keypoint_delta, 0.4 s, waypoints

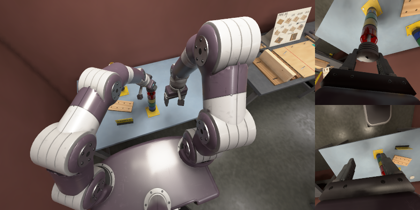R 87 605 368, 0 100 0, -95 0 -30, 76. L -43 658 510, 22 88 42, -88 0 47, 57. Base. Camera 997, 0 87 49, 100 0 0

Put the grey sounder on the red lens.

R500500500 L500529500510499495492499504 B500500500
